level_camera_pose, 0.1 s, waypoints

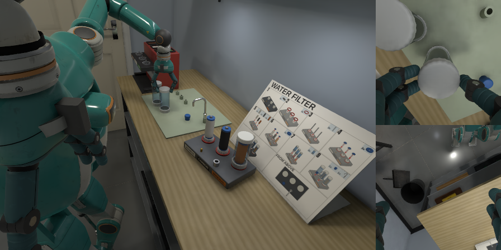R -132 221 163, 0 100 0, 4 0 100, 126, tips 0 -75 146, 12 74 147, -12 74 147. L -94 440 958, 1 100 0, 99 -1 -13, 48, tips 0 34 146, 12 -32 147, -12 -29 147. Base. Camera 571, 3 56 83, 100 -5 0
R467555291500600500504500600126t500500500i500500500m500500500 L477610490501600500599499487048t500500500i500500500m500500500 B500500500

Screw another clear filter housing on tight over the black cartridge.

L476610489500600500599500486029t500474492i500518495m500516495
